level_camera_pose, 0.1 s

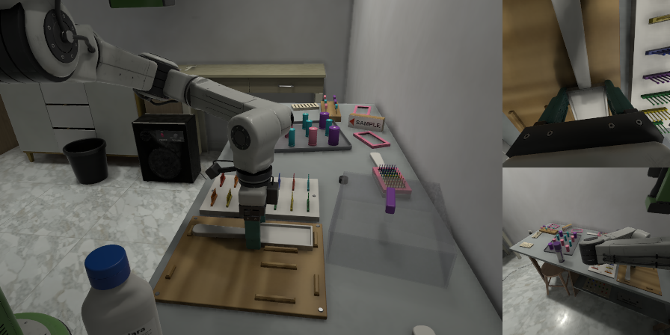R -4 443 583, 0 100 0, 16 0 99, 67. Base. Camera 1314, -1 45 89, 100 3 0
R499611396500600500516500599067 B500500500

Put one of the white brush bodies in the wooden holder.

R499611396500600500515500599082
